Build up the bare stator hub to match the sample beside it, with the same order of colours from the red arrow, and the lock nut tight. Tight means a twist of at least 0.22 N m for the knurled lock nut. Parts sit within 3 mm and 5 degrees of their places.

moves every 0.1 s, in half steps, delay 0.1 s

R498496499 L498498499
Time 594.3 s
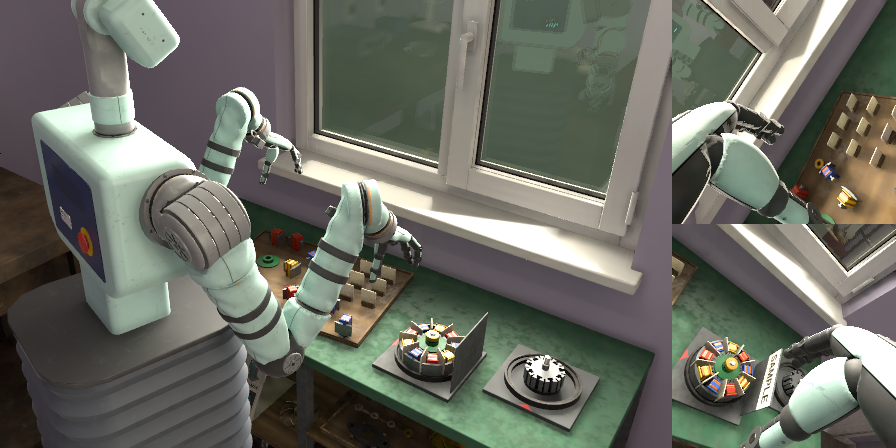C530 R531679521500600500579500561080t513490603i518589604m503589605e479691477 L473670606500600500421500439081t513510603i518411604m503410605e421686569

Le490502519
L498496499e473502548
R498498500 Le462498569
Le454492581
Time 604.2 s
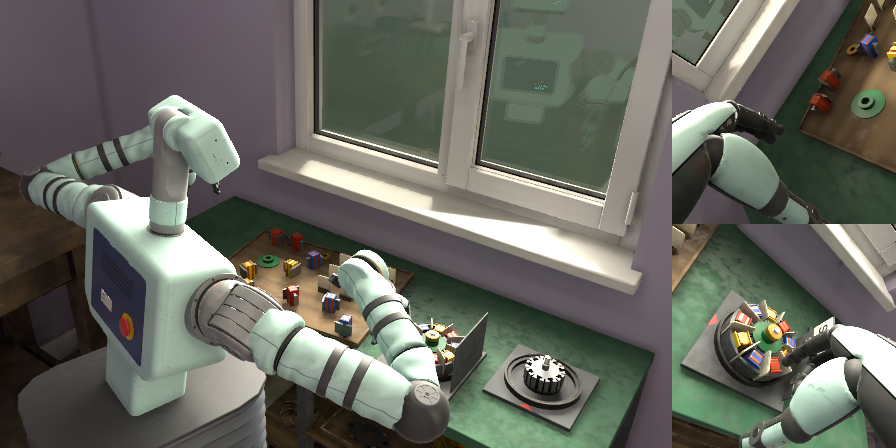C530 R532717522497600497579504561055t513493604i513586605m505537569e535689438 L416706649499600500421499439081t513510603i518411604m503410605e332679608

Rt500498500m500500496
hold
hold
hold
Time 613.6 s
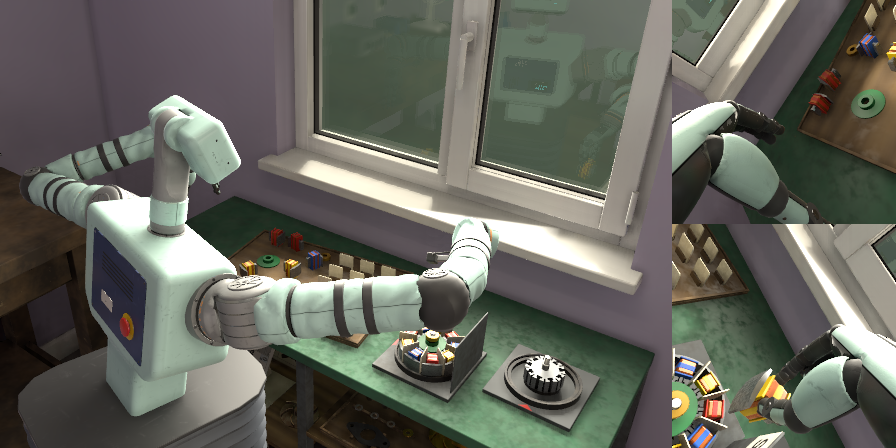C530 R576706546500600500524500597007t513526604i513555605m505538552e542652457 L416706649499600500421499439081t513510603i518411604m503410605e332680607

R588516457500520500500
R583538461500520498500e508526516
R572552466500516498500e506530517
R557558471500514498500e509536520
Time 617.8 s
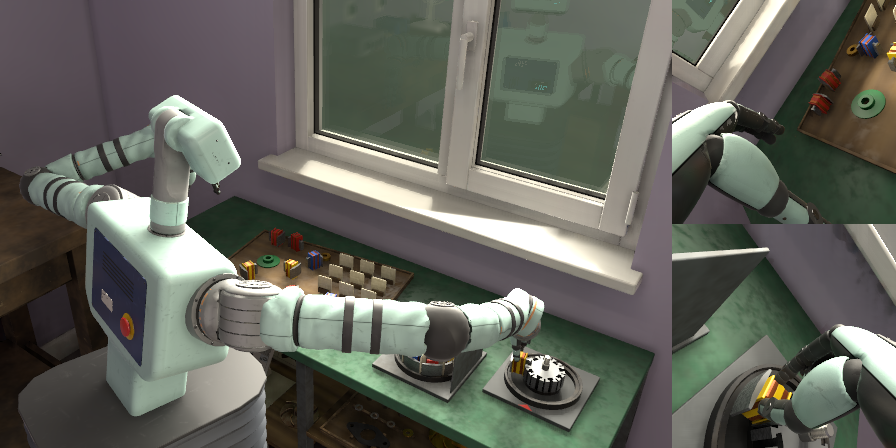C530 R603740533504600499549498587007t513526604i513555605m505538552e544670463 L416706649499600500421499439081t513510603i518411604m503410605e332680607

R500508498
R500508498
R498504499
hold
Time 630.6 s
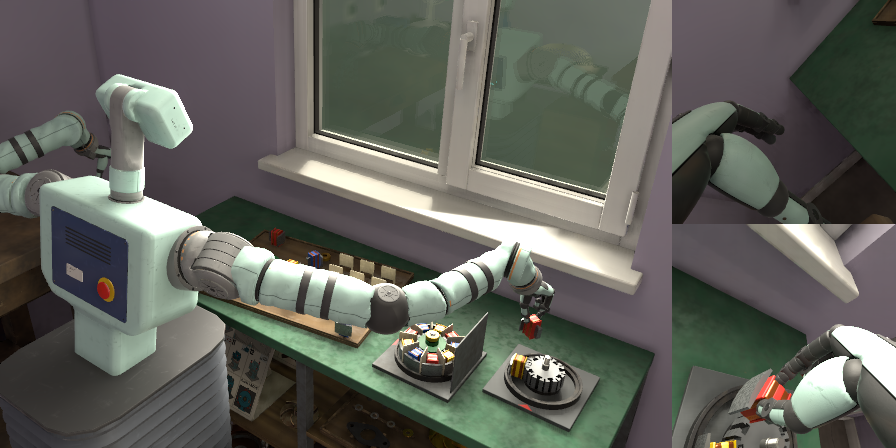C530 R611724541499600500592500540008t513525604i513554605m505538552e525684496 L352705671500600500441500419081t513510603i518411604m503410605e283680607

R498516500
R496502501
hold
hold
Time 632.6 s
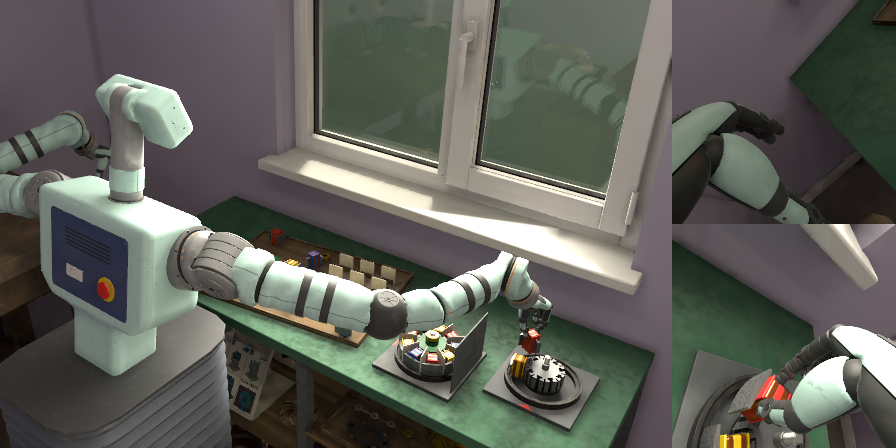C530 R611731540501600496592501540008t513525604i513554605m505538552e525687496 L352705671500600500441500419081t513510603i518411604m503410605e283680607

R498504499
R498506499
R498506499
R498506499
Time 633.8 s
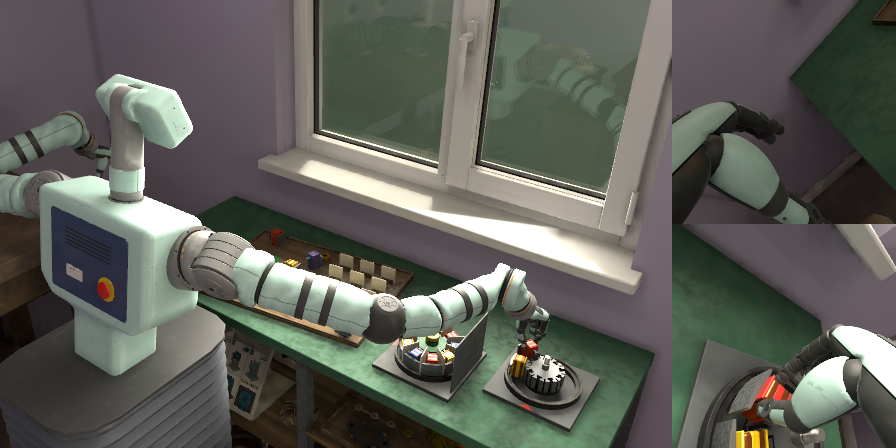C530 R610738541501600496592501540008t513525604i513554605m505538552e524690497 L352705671500600500441500419081t513510603i518411604m503410605e283680607

R498506499
R498506499
R498506500
R498506500
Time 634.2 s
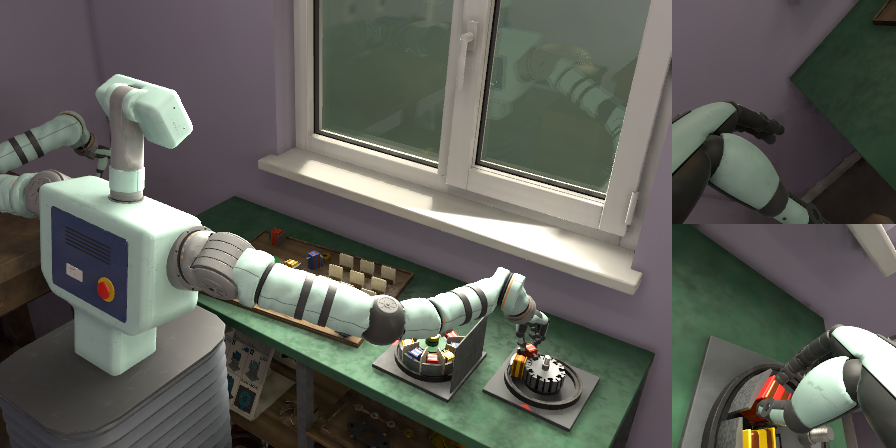C530 R610741540501600496592501540008t513525604i513554605m505538552e524691498 L352705671500600500441500419081t513510603i518411604m503410605e283680607

R498506499
R498504499
R498500499
hold
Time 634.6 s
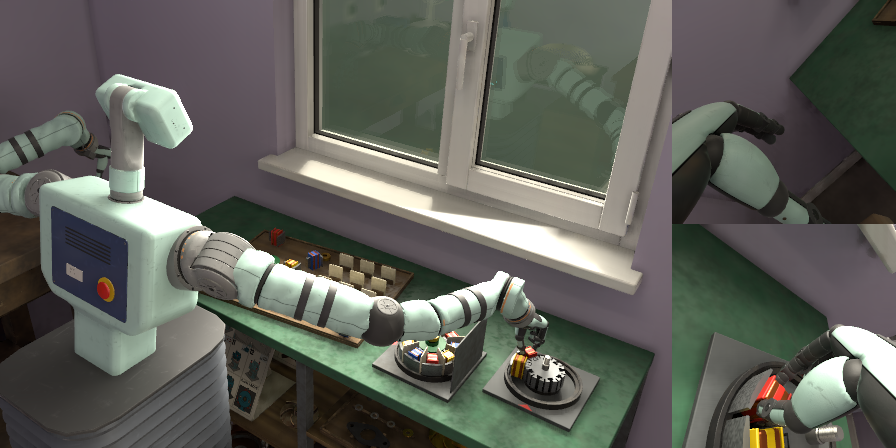C530 R610743540501600496592500540008t513525604i513554605m505538552e524692498 L352705671500600500441500419081t513510603i518411604m503410605e283680607

hold
Rt501515495i502485495
Rt500501500i500499500
Rt500499500i500501500
Rt500499500i500501500
Rt500498500i500501500
R498496499i500502500
R498478499t500498500
R498458499
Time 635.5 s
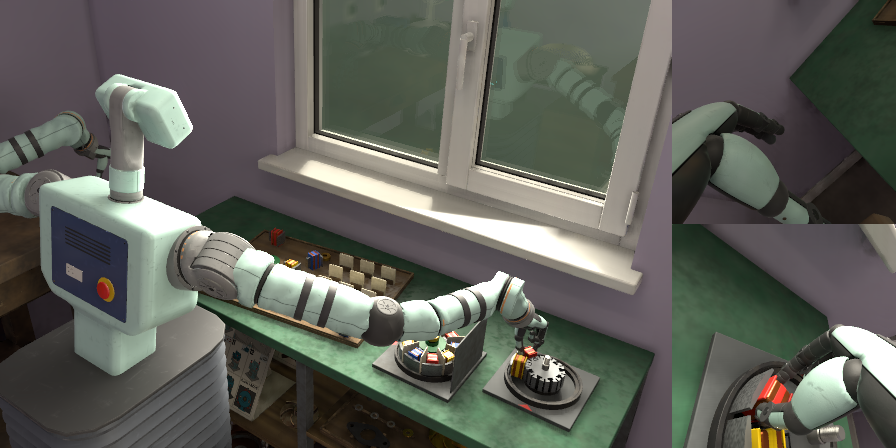C530 R610742540501600495592501540013t513522605i513557606m505538552e524691498 L352705671500600500441500419081t513510603i518411604m503410605e283680607

R495442503i500499500m500499503
R489430507t500497500i500501500m500499505
R478420518500496500500t500495500i500504500m500500506
R464414530t500496500m500500505
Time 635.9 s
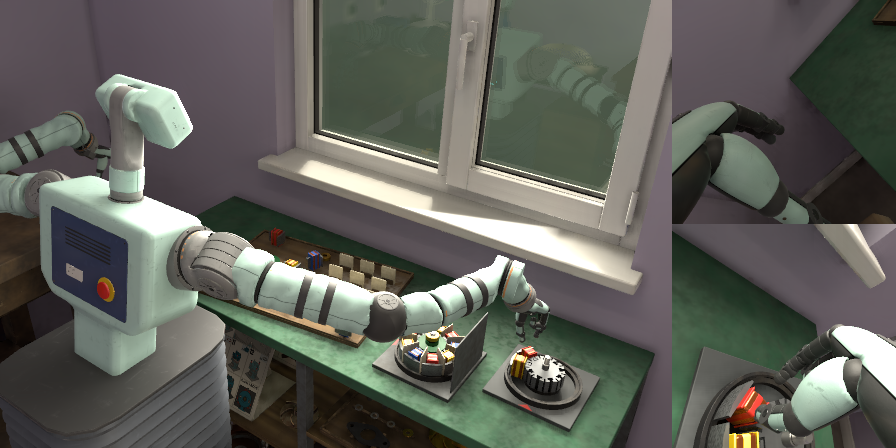C530 R609729542502600495592500540015t513520605i513558606m505537556e525685494 L352705671500600500441500419081t513510603i518411604m503410605e283680607

R447422544500494502500m500500505
R432438556500490502500
R423464564502490501500
R418488570502490501500m500500501
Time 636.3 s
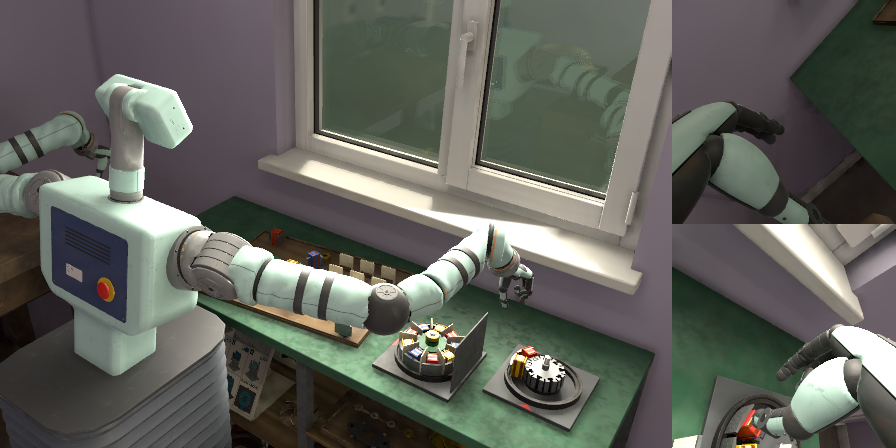C530 R597715553502600496589500545020t513517605i513562606m505537561e524679490 L352705671500600500441500419081t513510603i518411604m503410605e283680607

R418510570500490502500
R420524569500488502500
R424536566502488501500
R425540564502490501500
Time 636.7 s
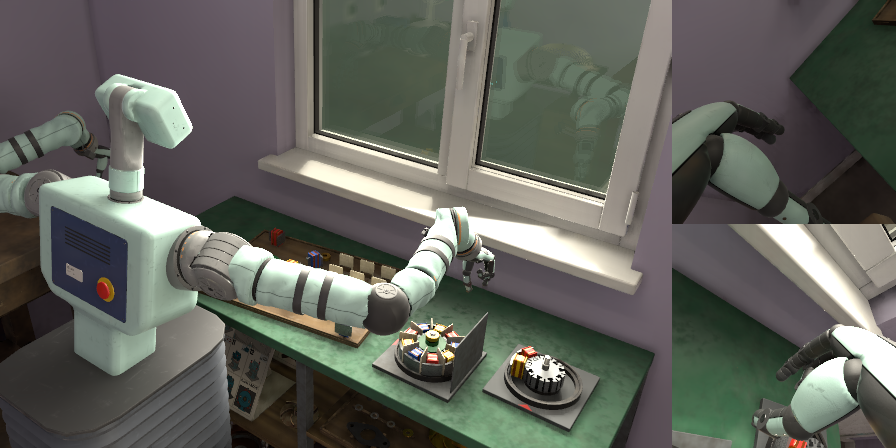C530 R579718568502600496585500552020t513517605i513562606m505537562e525682492 L352705671500600500441500419081t513510603i518411604m503410605e283680607

R423534564503490503500
R420522567502490501500
R418508570500490502500
R418500570500490502500
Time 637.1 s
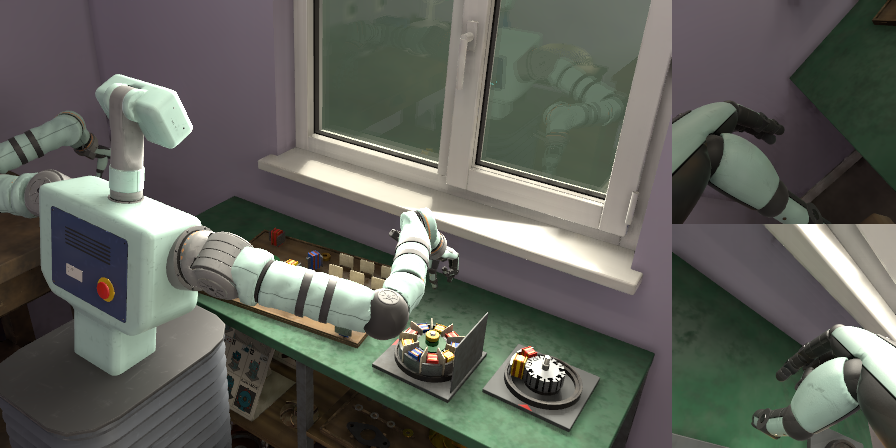C530 R563725583502600497582500558020t513517605i513562606m505537562e525688499 L352705671500600500441500419081t513510603i518411604m503410605e283680607

R418498570502490501500
R418496570502488501500
R420496569500488502500
R420496569500490502500
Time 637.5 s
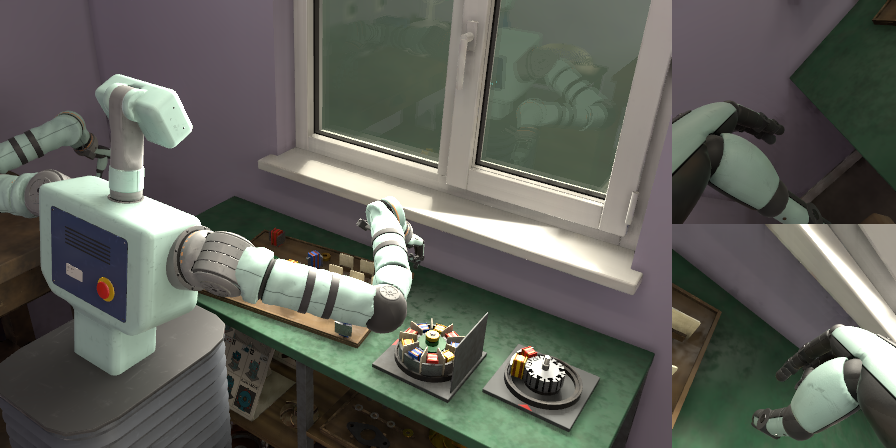C530 R547725597502600498577500563020t513517605i513562606m505537562e526692508 L352705671500600500441500419081t513510603i518411604m503410605e283680607

R418496570502490500500
R418498570502490500500
R420498567502490501500
R420496567502488501500
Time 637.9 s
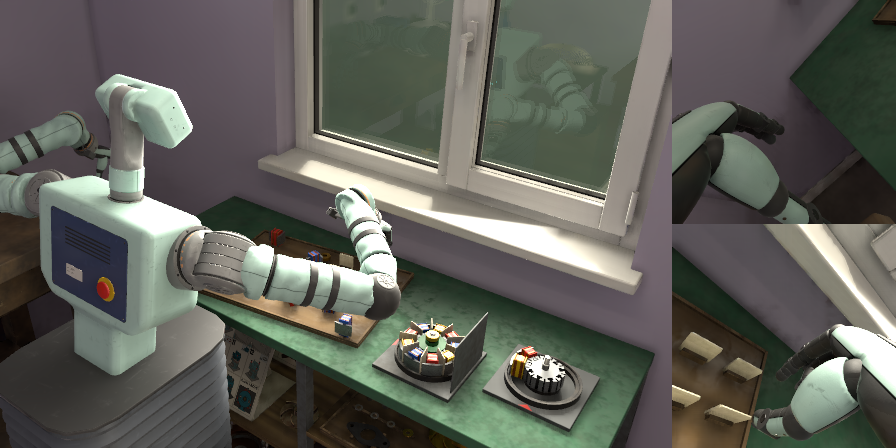C530 R527725615502600498572500570020t513517605i513562606m505537562e523697529 L352705671500600500441500419081t513510603i518411604m503410605e283680607

R420496567500488502500
R418496570500490502500
R420498569502490501500
R420498567502490501500
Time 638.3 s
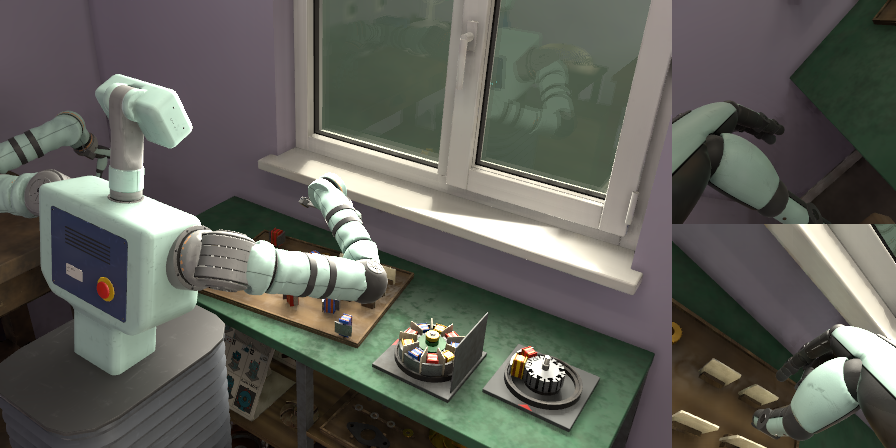C530 R509725630501600498566501575020t513517605i513562606m505537562e516699546 L352706671500600500441500419081t513510603i518411604m503410605e283680607

R420496567502490500500
R420496567502490500500
R420496567502490501500
R422496567502488501500
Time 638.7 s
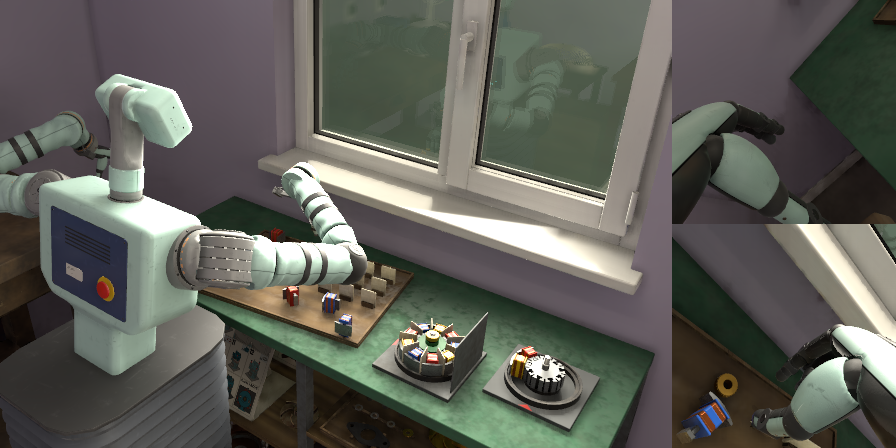C530 R491725646501600499560501580020t513517605i513562606m505537562e505698563 L352706671500600500441500419081t513510603i518411604m503410605e283680607

R422498567502488501500
R422498567502490501500
R428502559502492501500
R440506550502492501500
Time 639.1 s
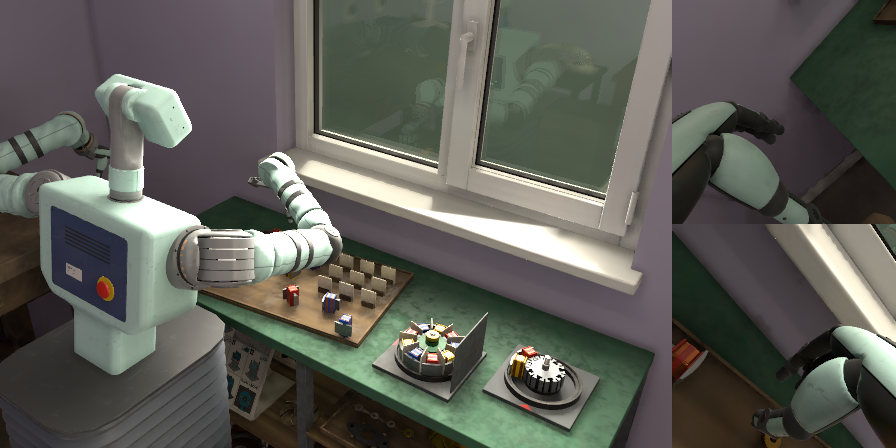C530 R474726661500600499553501585020t513517605i513562606m505537562e491695576 L352706671500600500441500419081t513510603i518411604m503410605e283680607

R454514538504494499500
R468520529504496499500
R482528517502496501500
R491530506
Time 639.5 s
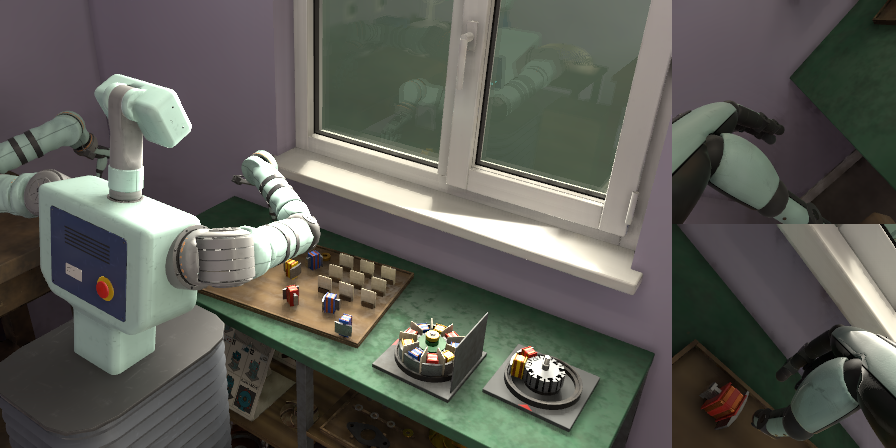C530 R464730670500600499550500587020t513517605i513562606m505537562e482694581 L352706671500600500441500419081t513510603i518411604m503410605e283680607

R498518499
hold
hold
R501496498
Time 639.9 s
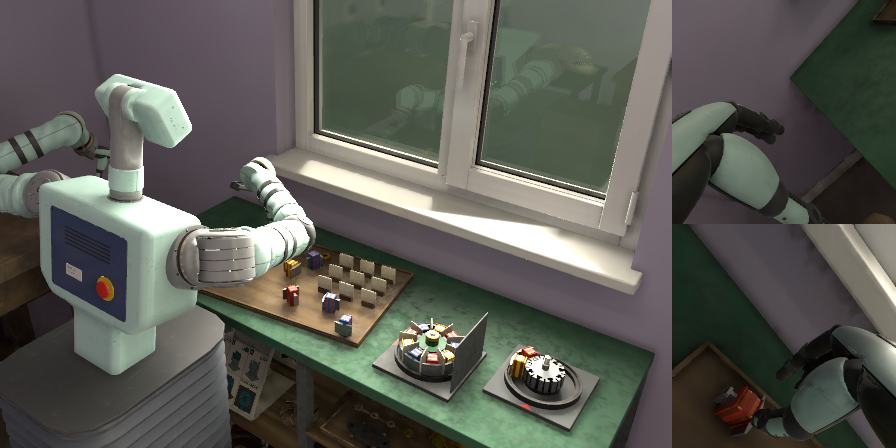C530 R464734671500600500549500587020t513517605i513562606m505537562e482696581 L352706671500600500441500419081t513510603i518411604m503410605e283680607

hold
R501500498
R501516496500498500500
R500532494500496500500
R501534496
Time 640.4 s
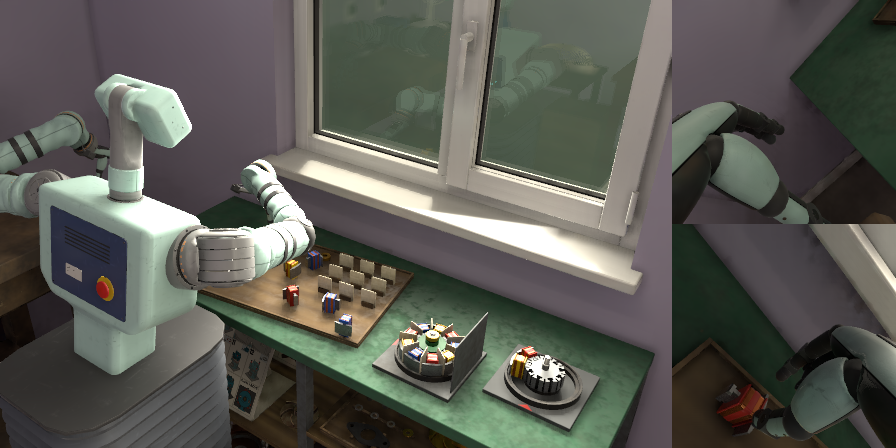C530 R464738670500600500548500588020t513517605i513562606m505537562e482697580 L352706671500600500441500419081t513510603i518411604m503410605e283680607

R500530498t500502500i500499500
R499522496t500506499i500494499
R501512496t500503500i500497500
Rt500505500i500495500
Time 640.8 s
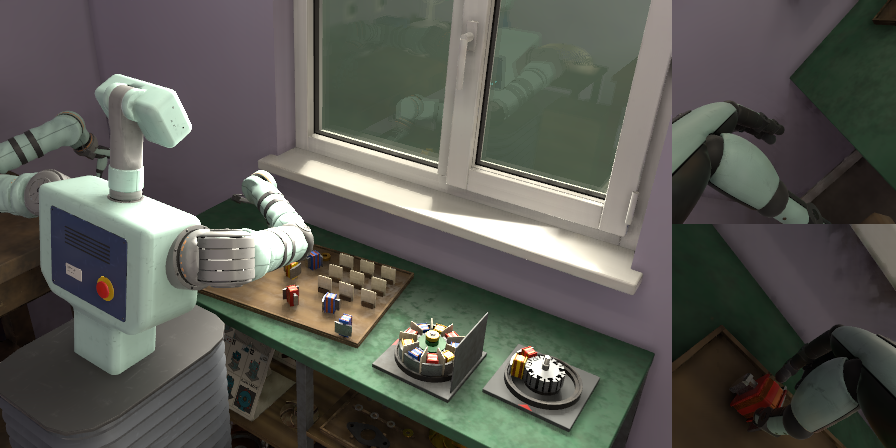C530 R464743670500600500548500588014t513520604i513558605m505537562e481700579 L352706671500600500441500419081t513510603i518411604m503410605e283680607

R500498498500498500500i500496500
Rt500504500i500495500
Rt500504500i500495500
Rt500505499i500495499
R501496496502502500500t501515496i502485495m500500498
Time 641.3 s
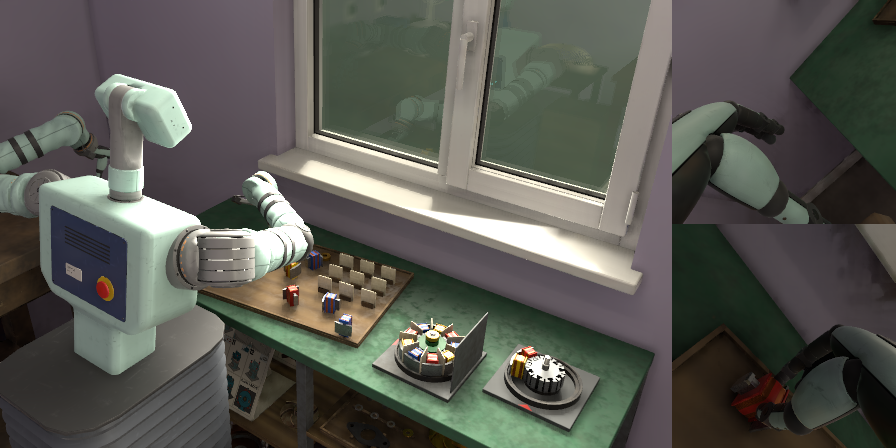C530 R464743670500600500547500588010t513523605i513555606m506537562e480699580 L352706671500600500441500419081t513510603i518411604m503410605e283680607

Rt503524491i504477490m500500497
R499496496500500500500t503525490i505475489
R499494496t503527489i505474489m500500497
R501480496
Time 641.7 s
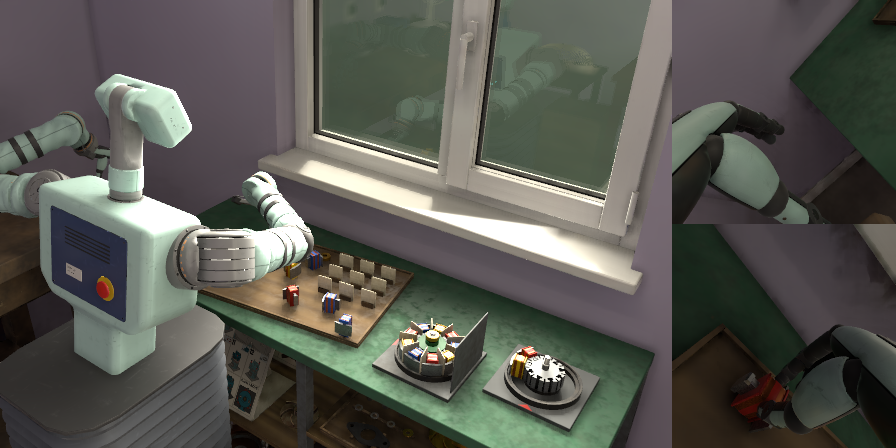C530 R464744670500600500547500588008t513525604i513553605m506537559e481700579 L352706671500600500441500419081t513510603i518411604m503410605e283680607

R501464498m500500497
R500442498i505474488e508472508
R502426493
R514424482500504500500m500500498
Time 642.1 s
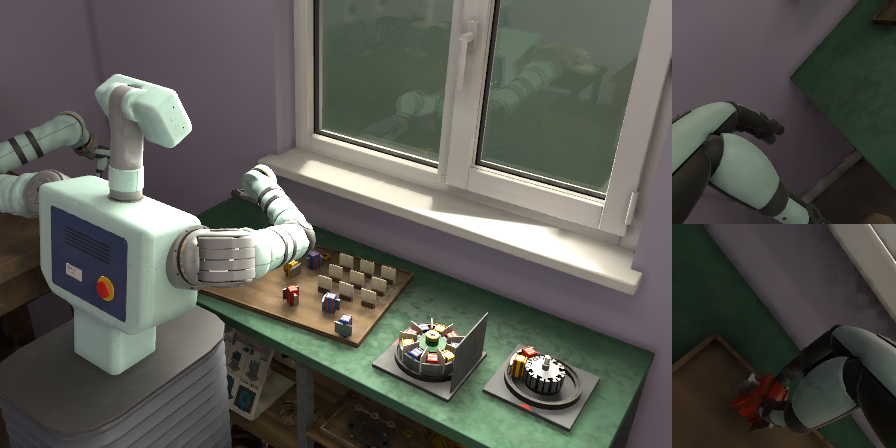C530 R464735670500600500547500588008t513525604i513554605m506537556e483695580 L352706671500600500441500419081t513510603i518411604m503410605e283680607

R525430469500510500500
R544446452500516500500
R558464436498520500500m500501498
R568482425498522500500
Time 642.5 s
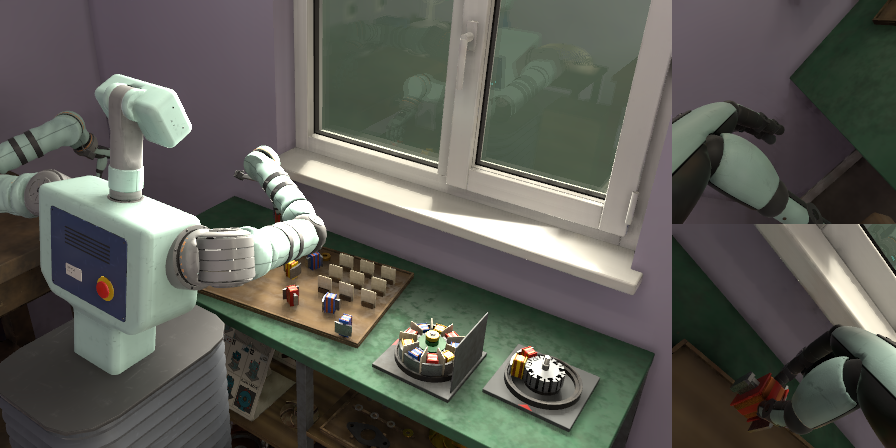C530 R471722662500600501555499584008t513525604i513554605m506537555e492695575 L352706671500600500441500419081t513510603i518411604m503410605e283680607

R573492420498524500500e557516449
R574498418498526500500e556514445
R574498418498526500500e551514442
R575498420498526500500e547512441
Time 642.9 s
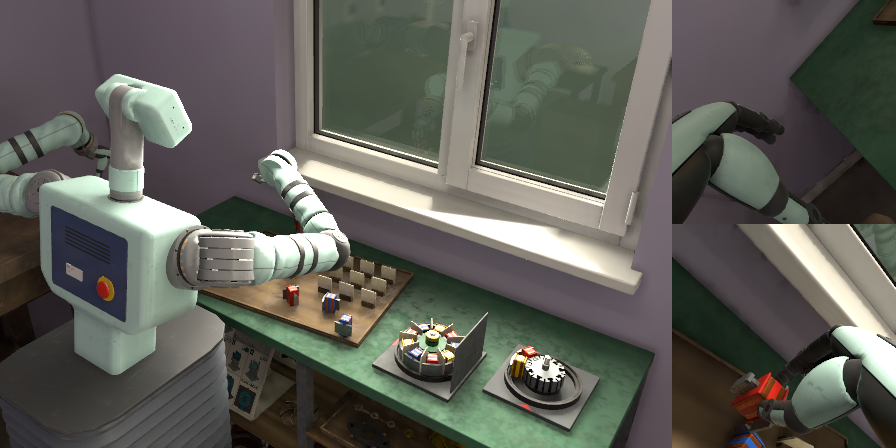C530 R487721646499600501569500573008t513525604i513554605m506538553e505699562 L352706671500600500441500419081t513510603i518411604m503410605e283680607

R575498420498526499500
R574498418498526499500
R574498418498526500500
R574498418498528500500
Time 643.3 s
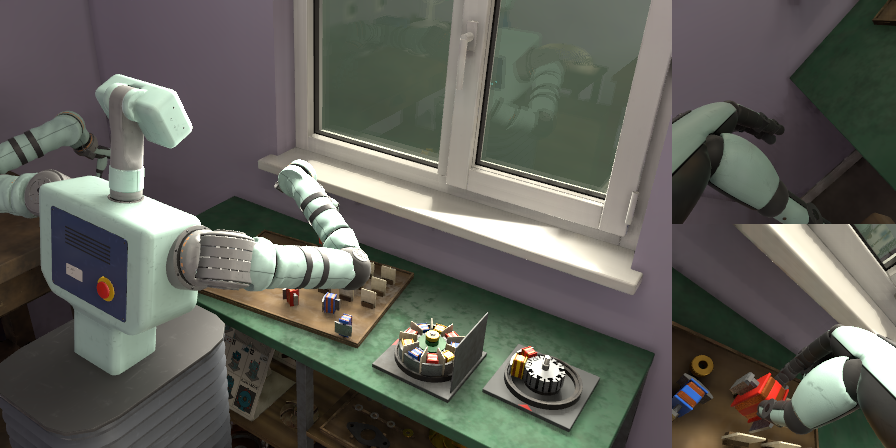C530 R503720629500600501581499558008t513525604i513554605m506538553e515700548 L352706671500600500441500419081t513510603i518411604m503410605e283680607

R574498418498528500500
R574498418498526500500
R574500418498526500500
R574500418498526500500
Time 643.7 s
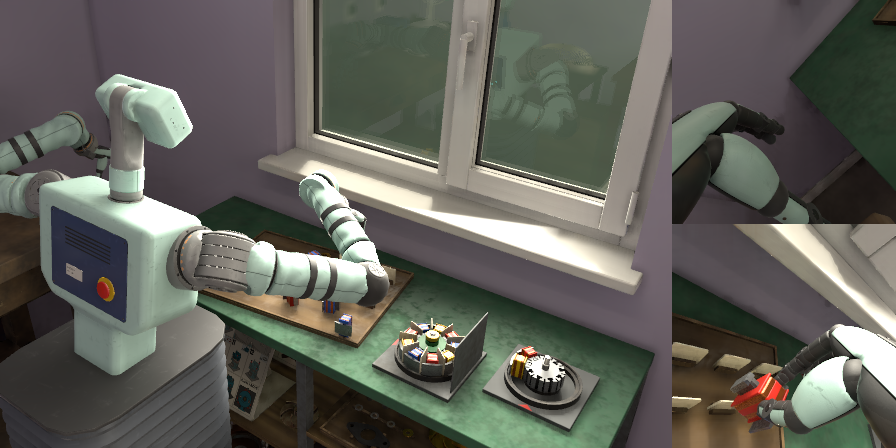C530 R519720611500600501591500541008t513525604i513554605m506538553e522697531 L352706671500600500441500419081t513510603i518411604m503410605e283680607

R574498418498526500500e517488426
R575498420500526500500
R575498420500526498500
R572496418498526499500
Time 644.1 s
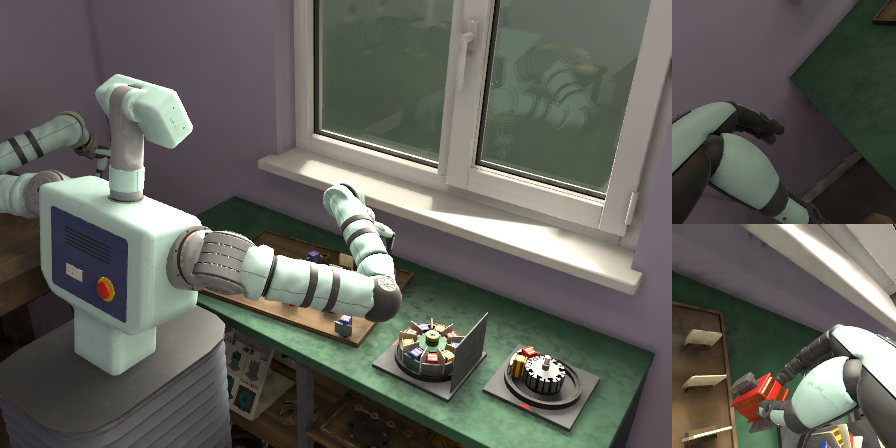C530 R535721594500600501597500523008t513525604i513554605m506538553e525694514 L352705671500600500441500419081t513510603i518411604m503410605e283680607

R572496418498526500500
R573496420500526500500e497484439
R571494420500526498500
R569480423500524498500
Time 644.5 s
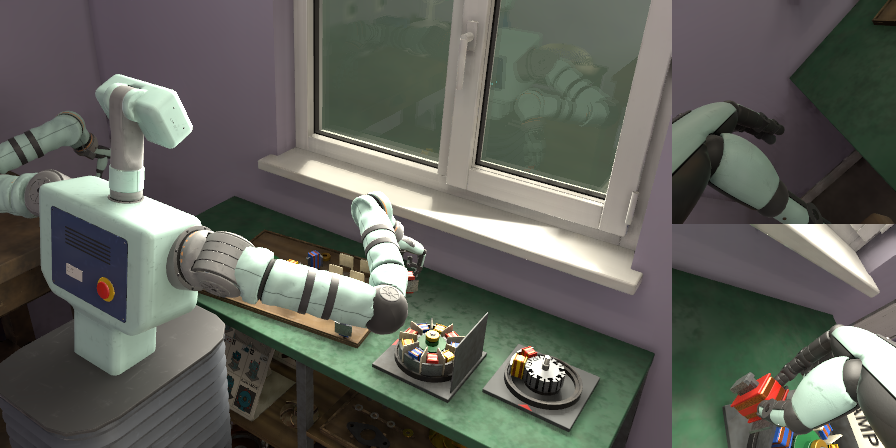C530 R551721576499600501600501504008t513525604i513554605m506538553e525689499 L352705671500600500441500419081t513510603i518411604m503410605e283680607

R568462425500524500500
R565452428498524500500
R563448429498522499500
R564450426500522498500e496466474
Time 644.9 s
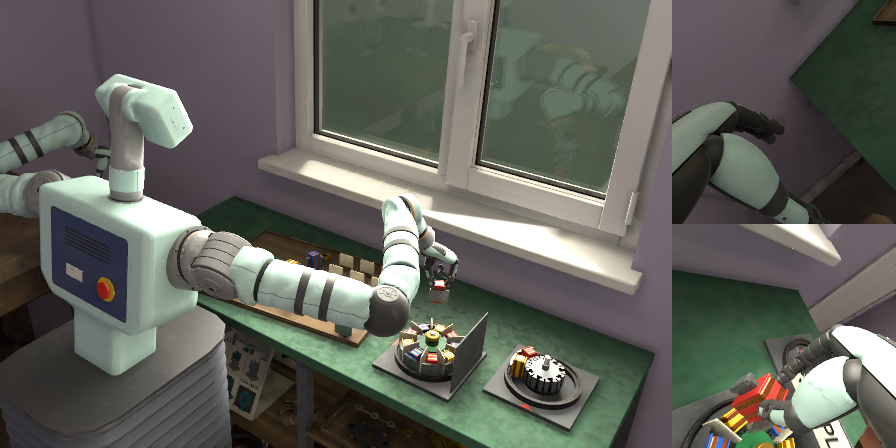C530 R566713560499600500599501485008t513525604i513554605m506538553e524679490 L352705671500600500441500419081t513510603i518411604m503410605e283680607

R567458423500524498500e495476479
R569476423500524498500
R569490421500526498500
R571500420500526500500
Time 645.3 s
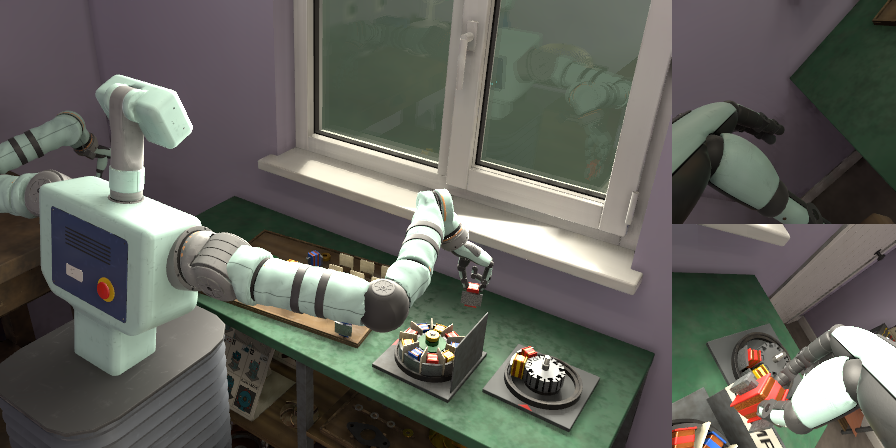C530 R581706544500600501595501468008t513525604i513554605m506538553e523674486 L352705671500600500441500419081t513510603i518411604m503410605e283680607

R571508420498524499500
R568524425498524499500
R563540431500522498500
R555550439500520498500
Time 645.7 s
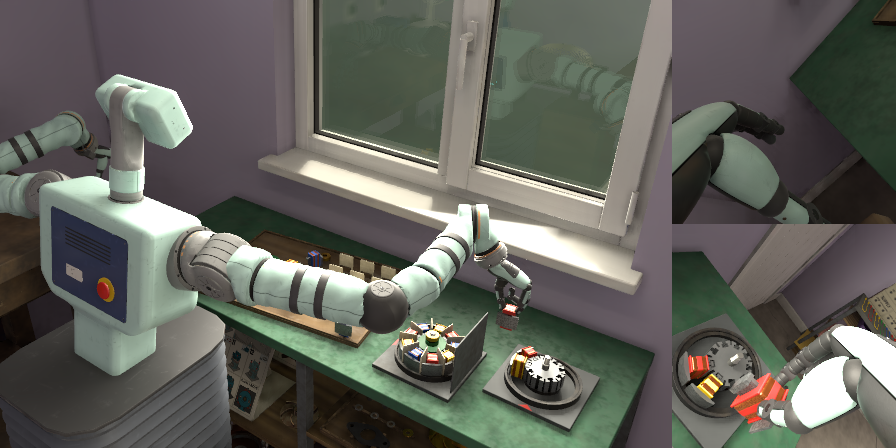C530 R597710527499600501587501451008t513525604i513554605m506538553e523677487 L352705671500600500441500419081t513510603i518411604m503410605e283680607

R546552445498518499500
R533556461498512499500
R520560474499508496500
R509554487
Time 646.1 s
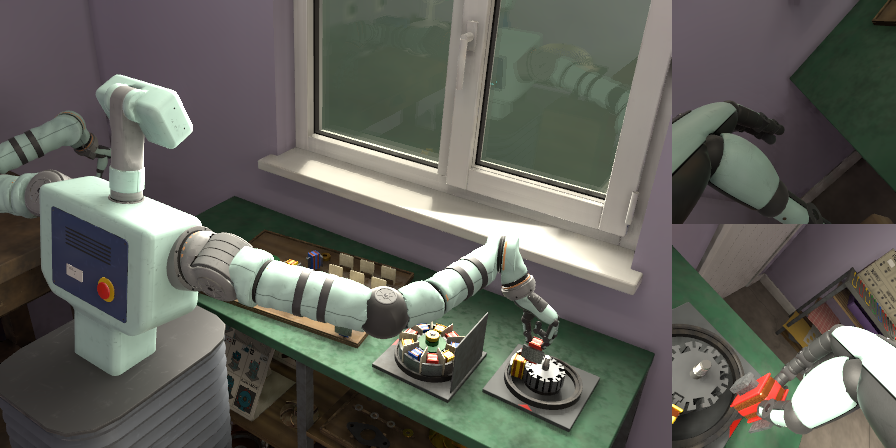C530 R607723517499600500581501441008t513525604i513554605m506538553e524683491 L352705671500600500441500419081t513510603i518411604m503410605e283680607

R501544496
R496524501
R498506500
R498498500500500500500
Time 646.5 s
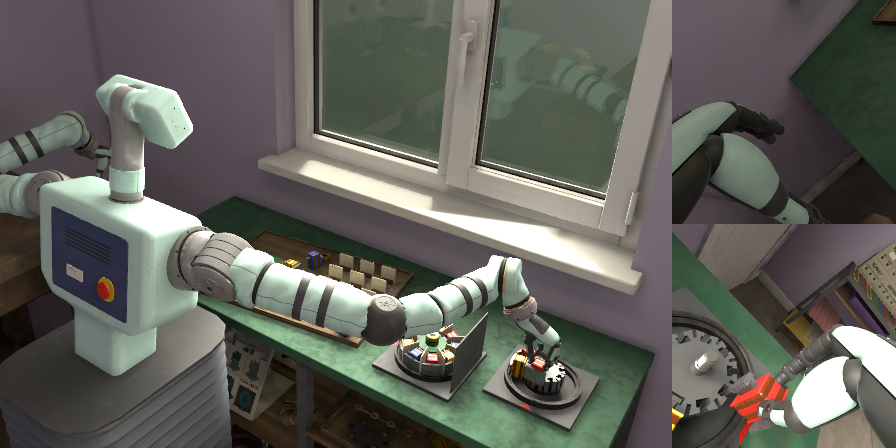C530 R608731516500600500580500440008t513525604i513553605m506538553e524686491 L352705671500600500441500419081t513510603i518411604m503410605e283680607

hold
hold
R498498500500500498500
R500502500499498496500
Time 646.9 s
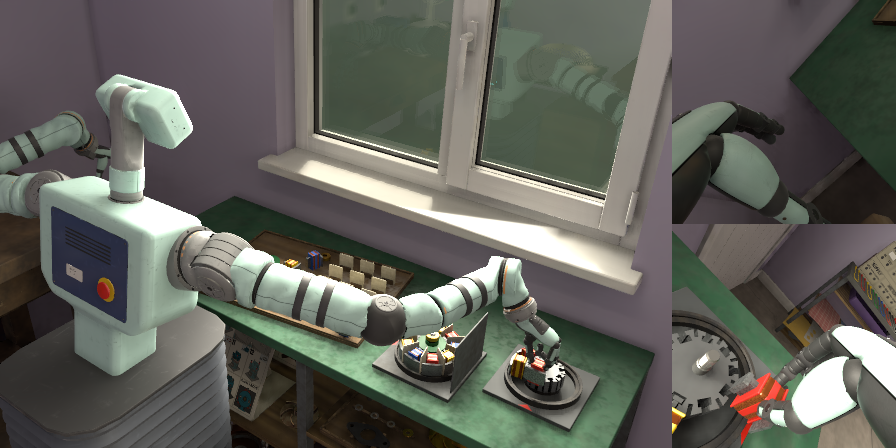C530 R608731516500600500580500440008t513525604i513553605m506538553e524686491 L352705671500600500441500419081t513510603i518411604m503410605e283680607

R500504500
R498506500
R498506500
R498506499
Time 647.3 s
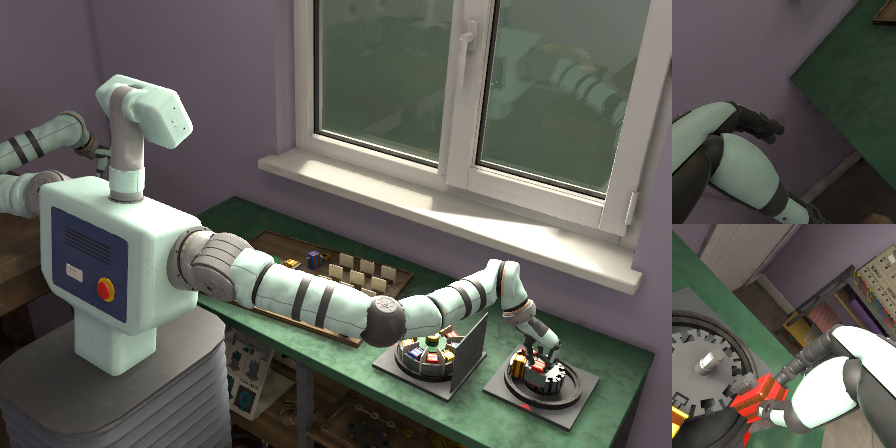C530 R608733516502600500581499441008t513525604i513553605m506538553e523687491 L352705671500600500441500419081t513510603i518411604m503410605e283680607

R498506499
R498506499
R498506499
R498506499
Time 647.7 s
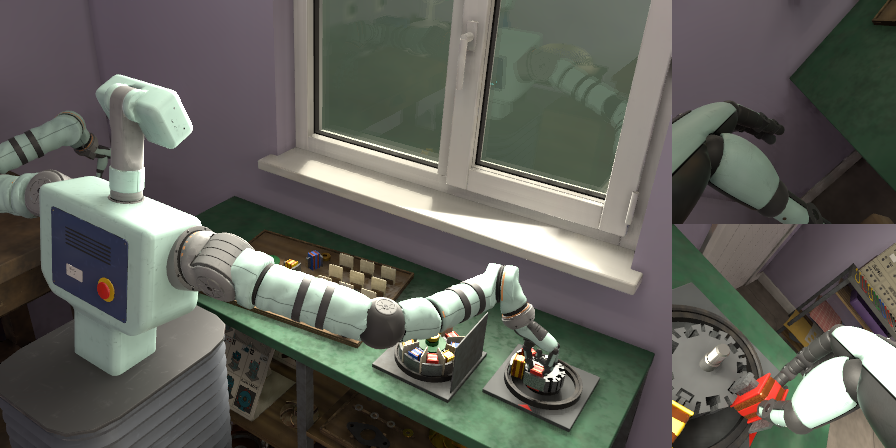C530 R608736516502600500581499441008t513525604i513553605m506538553e523688492 L352705671500600500441500419081t513510603i518411604m503410605e283680607

R498508499
R498508500
R498506500
R498506499
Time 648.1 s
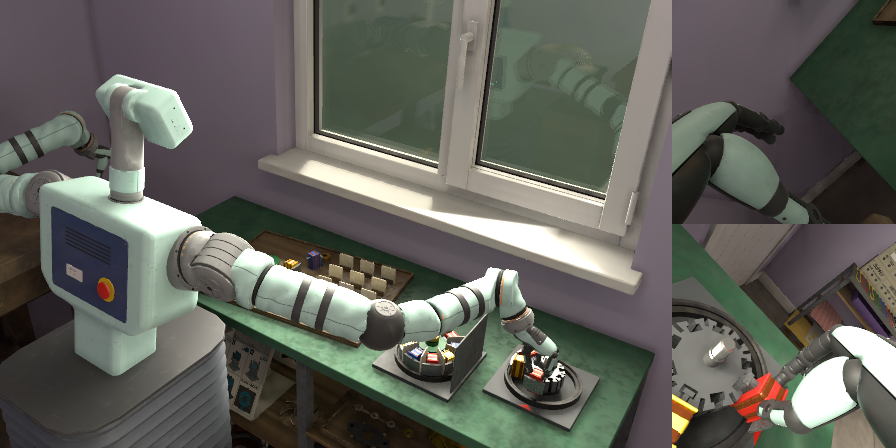C530 R608738516501600500581499441008t513525604i513553605m506538553e523690492 L352705671500600500441500419081t513510603i518411604m503410605e283680607

R498506499
R498506499
R498506499
R498506499
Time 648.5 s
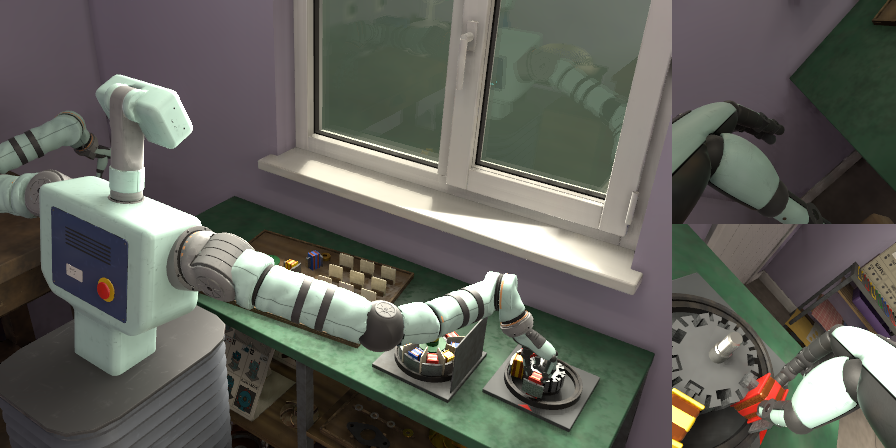C530 R608741516502600500581498441008t513525604i513553605m506538553e523691492 L352705671500600500441500419081t513510603i518411604m503410605e283680607

R498506499
R498506499
hold
hold
